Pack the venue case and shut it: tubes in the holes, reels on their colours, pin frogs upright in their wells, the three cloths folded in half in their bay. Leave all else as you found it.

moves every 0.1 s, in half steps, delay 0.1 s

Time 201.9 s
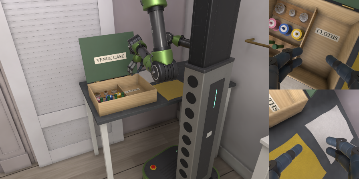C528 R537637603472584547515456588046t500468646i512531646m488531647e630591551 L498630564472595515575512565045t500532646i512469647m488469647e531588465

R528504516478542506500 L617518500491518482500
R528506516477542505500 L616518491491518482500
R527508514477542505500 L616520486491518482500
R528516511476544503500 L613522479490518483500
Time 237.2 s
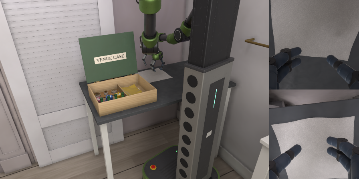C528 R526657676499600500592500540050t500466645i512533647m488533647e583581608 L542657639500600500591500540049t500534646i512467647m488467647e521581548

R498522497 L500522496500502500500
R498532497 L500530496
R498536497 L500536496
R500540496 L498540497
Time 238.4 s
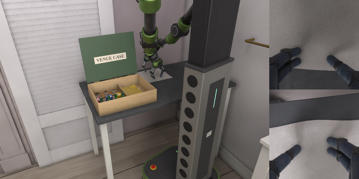C528 R526673676500600500592500540050t500466645i512533647m488533647e578574616 L541673639500600500592500539049t500534646i512467647m488467647e521575556

L500506496
L500504496500500500500
R501502495
Lt500501500
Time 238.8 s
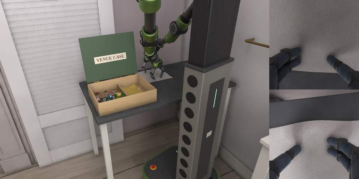C528 R526674676501600500592500540050t500466645i512533646m488533647e576571619 L541674639500600501592500539049t500534645i512467646m488467646e521573558

hold
hold
Rt500505500i500495500m500495500 Lt500495500i500505500m500505500
hold
hold
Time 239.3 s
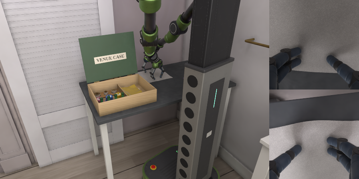C528 R526674676501600500592499540048t500468645i512533646m488533647e576571619 L541674639500600500592500539048t500533645i512467646m488467646e521573558

Rt500505500i500495500m500495500 Lt500495500i500505500m500505500
Rt500505500m500495500 Lt500495500
Rt500505500i500495500m500499500 Lt500495500i500505500m500501500
Rt500505500i500495500 Lt500495500
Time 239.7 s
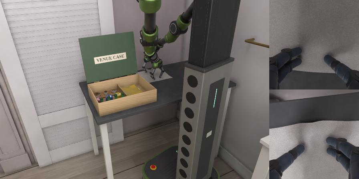C528 R526674676501600500592499539041t500473645i512532647m488532647e576571619 L541674639499600500592501539042t500528646i512468647m488468647e521573558

Rt500505500 Lt500495500i500501500
Rt500505500i500499500 Lt500495500m500501500
Rt500505500 Lt500494500i500501500
Rt500505500 Li500501500m500501500
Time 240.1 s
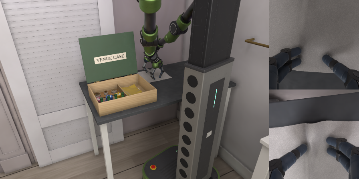C528 R526674676501600500592499539037t500478645i512532647m488532647e576571619 L541674639500600500592500539040t500525646i512467647m488467647e521573558

Rt500505500i500499500m500499500 Lt500493500
Rt500505500i500499500 Lt500493499
Rt500506500i500499500 Lt500493499
Rt500506500i500499500 Lt500492499
R504504495t500507499 Lt500493499
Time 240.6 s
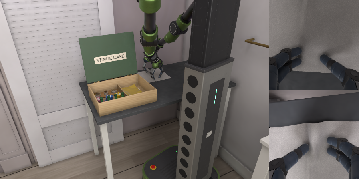C528 R525674676500600500592500540034t500482646i512533647m488532647e576571619 L541674639500600501592500539034t500519646i512468647m488468646e521573558

Rt500508499 Lt500494499
Rt500508499 Lt500494500m500499500
Rt500507499 Lt500495500i500499500
Rt500507499 Lt500495500
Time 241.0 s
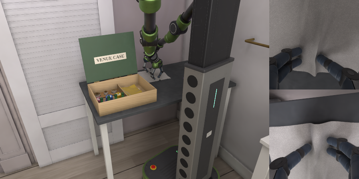C528 R525674676500600499592500540029t500487646i512533647m488532647e576571619 L541674639500600501592500539028t500513646i512468646m488468646e521573558

Rt500507499 Lt500494499
Rt500507499 Lt500496499
Rt500507499 Lt500488494i500509498m500509498
Rt500508499 Lt500478488i500519496m500519496
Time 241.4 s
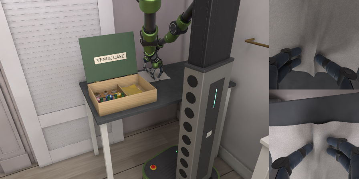C528 R525674676500600499592501540026t500489647i512533647m488532647e576571619 L541674639500600501592499539025t500510646i512468646m488468646e521573558

Rt500508499 Lt500473482i500525493m500525493
Lt500480487i500521494m500521494
Rt500514493i500490498m500490498 Lt500489494i500514495m500514495
Rt500525485i500480495m500480495 Lt500491497i500511497m500511497
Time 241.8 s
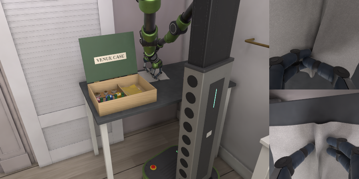C528 R525674675499600499592501540022t500493647i512532647m488531647e576571619 L541675638500600500592500539000t500488633i512487642m488487642e521573558

Rt500530479i500474492m500474492 Lt500516512i500495505m500494505
Rt500520485i500478493m500479493 Lt500514511i500497504m500496504
Rt500514490m500482494 Li500499503m500499503
R500496496t500514491 L498498497i500502501m500502501
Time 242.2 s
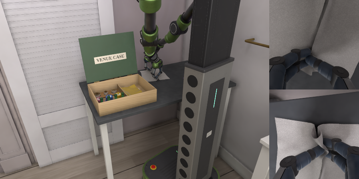C528 R526675676500600500592500539000t500511637i512521644m488520644e576571619 L541674639500600500592500539000t500494641i512485646m488484646e521573558

L500498496i500503501m500503501
Ri500482494 Li500503501m500503501
Rt500514490m500481493 Li500504500m500504500
Li500505500m500505500
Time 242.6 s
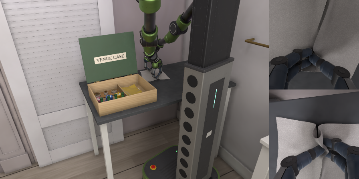C528 R526675676500600499592500540000t500511638i512521645m488520645e576571619 L541674639500600500592500539000t500499644i512488647m488487647e521573558

Ri500481493 Li500505500m500505500
Li500506500m500505500
Li500506500m500506500
Li500502499m500507499
Lm500507499
Lt500498499i500505498m500505498
Lt500487492i500514494m500514493
Lt500477484i500522489m500523488
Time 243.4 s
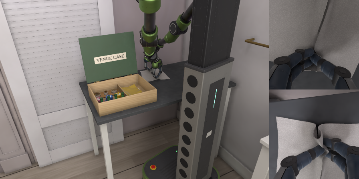C528 R526675676500600499592500540000t500511638i512521645m488520645e576571619 L541674639500600500592500539000t500501645i512491647m488491648e521573558

Lt500473481i500524487m500526486
Lt500475482m500523487
Lt500478484m500521488
hold
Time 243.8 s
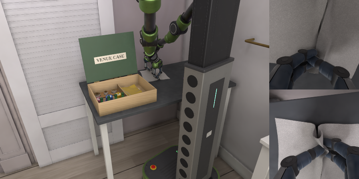C528 R526675676500600499592500540000t500511638i512521645m488520645e576571619 L541674639500600500592500539000t500495641i512497645m488498645e521573558

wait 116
L501492497t500480485i500519489m500519489
R500494496 L500486496t500492493i500508494m500508494
R500490496 L501480497t500518503i500486501m500486501
R500484496 L500476496t500536504i500472502m500471502
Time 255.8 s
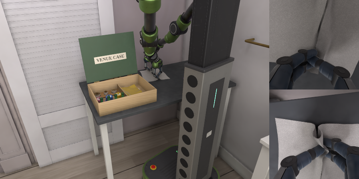C528 R526674676500600499592500540000t500511638i512521645m488520645e576571619 L541673639500600500592500539000t500496641i512497644m488497644e521574557

R500480496 L498476497
R497476495 L500478496t500526502i500480501m500479501
R499478494 L499484498t500511500
R499476494 L500490496m500496500
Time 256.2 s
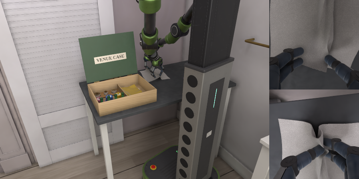C528 R525672675500600499592500540000t500511638i512521645m488520645e578574616 L541670639500600500592500539044t500531645i512470647m488470647e521577554

R500478496 Li500498500
R497478495
R495478496
R497478495
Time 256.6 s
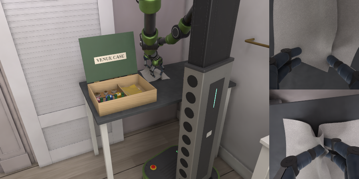C528 R525668675500600500592500540000t500511638i512521645m488520645e579576613 L541669639500600500592500539049t500534645i512467646m488467647e521577553

R498478497
R500480496
R498482497
R498486497
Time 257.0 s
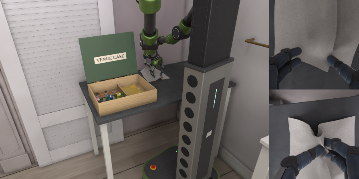C528 R525665675500600499592500540000t500511638i512521645m488520645e580578611 L541669639500600500592500539049t500534645i512467646m488467647e521577553

R498490497
R498492497
R500494496
hold
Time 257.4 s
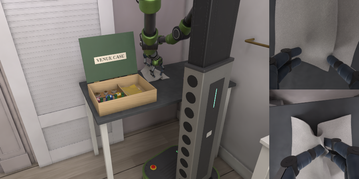C528 R524663675500600499592500540000t500511638i512521645m488520645e580578611 L541669639500600500592500539049t500534645i512467646m488467647e521577553

hold
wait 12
L501494497
L501492497
L502486499
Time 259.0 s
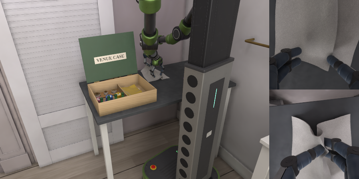C528 R524663675500600499592500540000t500511638i512521645m488520645e580578611 L541669639500600500592500539049t500534645i512467646m488467647e521577553

L503482501
L510484505
L517490509499500503500
L523498512499502505500
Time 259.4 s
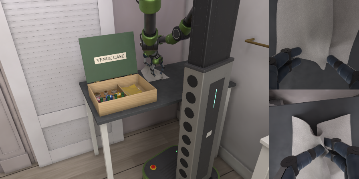C528 R524663675500600499592500540000t500511638i512521645m488520645e580578611 L542667640500600500592500539049t500534645i512467646m488467647e521578552

L524504513497502507500
L521512511
L514518508
L508522502
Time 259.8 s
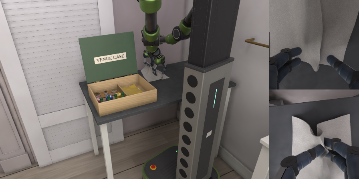C528 R525663675500600499592500540000t500511638i512521645m488520645e580578611 L546668642497600499592503538049t500534645i512467646m488467647e524573558

L504522500
L501516497
L500510496e504444549
L498504492e502462534
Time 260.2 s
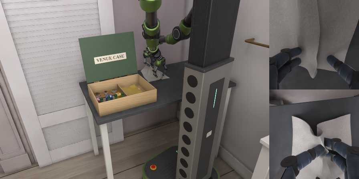C528 R524663675500600499592500540000t500511638i512521645m488520645e580578610 L547672643497600499592503538049t500534645i512467646m488467647e525564567

Le501476521
Le500488507
Le501496502
Le499500498
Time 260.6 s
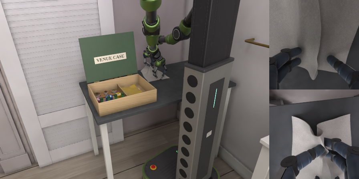C528 R524663675500600499592500540000t500511638i512521645m488520645e580579610 L547673643497600499592503538049t500534645i512467646m488467647e526559572

Le499502498
Le499502498
Le499500498
Le499500498
Le499500498
Le499502498
Lt500492500i500508500m500508500
L498498492t500488500i500512500m500512500
L495498491t500488500i500512500m500512500
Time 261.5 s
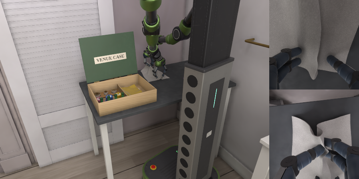C528 R524663675500600499592500540000t500511638i512521645m488520645e580579610 L547673643497600499592503538047t500533645i512469646m488468647e526559572

L495500491t500488500i500512500m500512500
L493500492t500493498i500505499m500506499
L491500489t500498500i500502500m500503500
L489498490t500495499i500504499m500504499
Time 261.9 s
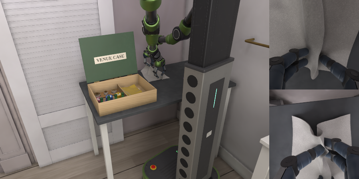C528 R524663675500600499592500540000t500511638i512521645m488520645e580579610 L546673642497600499592503538018t500518645i512482646m488482647e525558572

L490498492t500488496i500510497m500510497
L491498493502500499500t500480491i500516494m500516494
L492500491i500514495m500514495
L493498492501500497500t500494498i500506498m500507498
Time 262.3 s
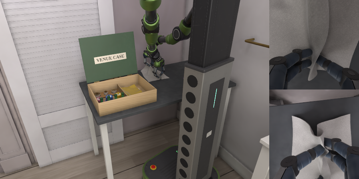C528 R524663675500600499592500540000t500511638i512521645m488520645e580579610 L544674641497600499592503538000t500507641i512491644m488491644e525556574

L494498494t500499501i500502501m500502500
Lt500501502i500500501m500500501
Lt500502502i500499501m500499501
Lt500503502i500499501
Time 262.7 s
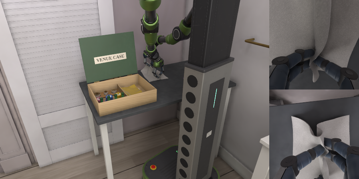C528 R524663675500600499592500540000t500511638i512521645m488520645e580579610 L543674641498600499592502538000t500506642i512492644m488492644e524556574

Lt500503502i500498501m500499501
Li500498501
Lt500502501m500498501
Lt500507501i500494501m500494501
Lt500507501
Lt500505501
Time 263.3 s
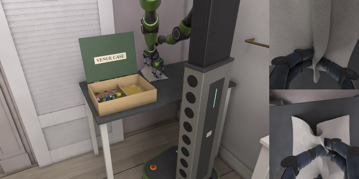C528 R524663675500600499592500540000t500511638i512521645m488520645e580579610 L543674641498600499592502538004t500511644i512489646m488489646e524556574

hold
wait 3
Lt500495500i500504500m500505500
hold
Lt500495500i500504500
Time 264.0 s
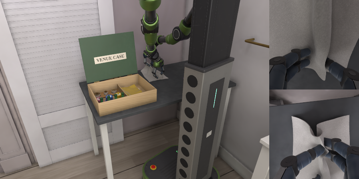C528 R524663675500600499592500540000t500511638i512521645m488520645e580579610 L543674641498600499592502538012t500515645i512486646m488486646e524556574

Lt500495500i500504500m500505500
Lt500495500i500504500m500505500
Lt500495500i500504500m500505500
Lt500495500i500505500m500505500
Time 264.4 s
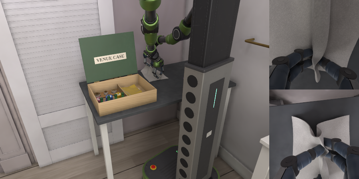C528 R524663675500600499592500540000t500511638i512521645m488520645e580579610 L543674641498600499592502538000t500509646i512491646m488492647e524556574

Lt500494500i500505500m500505500
Lt500494499i500505500m500506499
Lt500498499i500506500m500507499
Lt500491496i500506497m500508497
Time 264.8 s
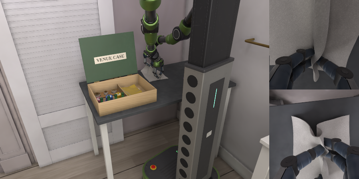C528 R525663675500600499592500540000t500511638i512521645m488520645e580579610 L544674641498600499592502538000t500507647i512493648m488494648e524556574

Lt500479489i500515492m500517492
Lt500469481i500523487m500524486
Lt500467477i500525485m500527483
L500498493m500527484
Lt500468478
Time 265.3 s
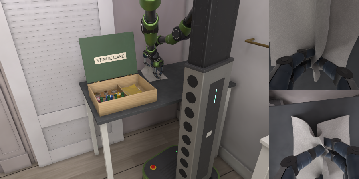C528 R524663675500600499592500540000t500511638i512521645m488520645e580579610 L543674641498600499592502538000t500505646i512495647m488495648e524556574

hold
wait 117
L500496496
L502496499502500499500
L505494504501500497500
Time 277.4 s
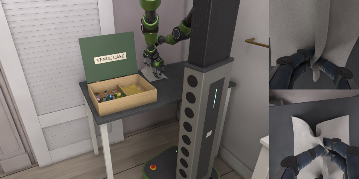C528 R524663675500600499592500540000t500511638i512521645m488520645e580579610 L543674641498600499592502538000t500505646i512495647m488495648e524556574

L507490508502500496500
L507484508e495548461
L506478506502500496500e494546459
L504474500
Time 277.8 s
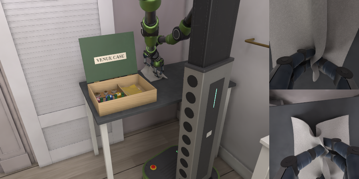C528 R524663675500600499592500540000t500511638i512521645m488520645e580579610 L544673643500600500593500538000t500505646i512495647m488495648e523561570

L501470495
L497466488
L495466484500498500500
L494468483
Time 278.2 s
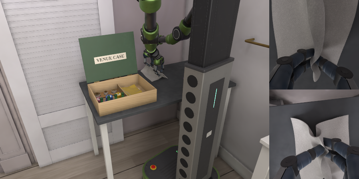C528 R524663675500600499592500540000t500511638i512521645m488520645e580579610 L545669643501600500593499538000t500505646i512495647m488495648e523571560

L495472484501498502500
L494480487
L498486492
hold
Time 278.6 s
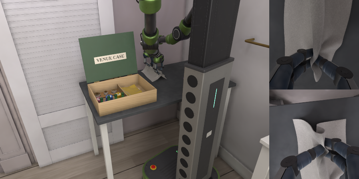C528 R524663675500600499592500540000t500511638i512521645m488520645e580579610 L544664641500600500592500539000t500505646i512495647m488495648e522577553

hold
L500498496
hold
hold
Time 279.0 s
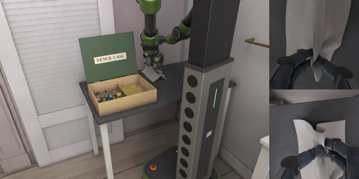C528 R524663675500600499592500540000t500511638i512521645m488520645e580579610 L544663641500600500592500539000t500505646i512495647m488495648e522578552

hold
hold
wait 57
R501490497 L501492497500498500500
R501482497 L501482497
